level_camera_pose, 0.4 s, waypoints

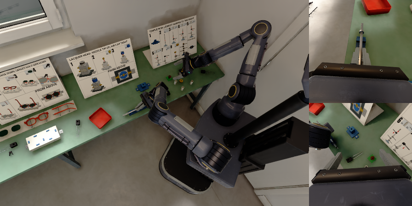R 262 1042 772, -67 74 6, 9 0 100, 110. L 20 1201 553, -66 64 -39, -51 -1 86, 7. Base. Camera 1949, 10 89 45, 99 -11 0
R566760443433574506509500600110 L505800388434564461449499586007 B500500500

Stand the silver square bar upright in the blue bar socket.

L504776394458588478434487574000
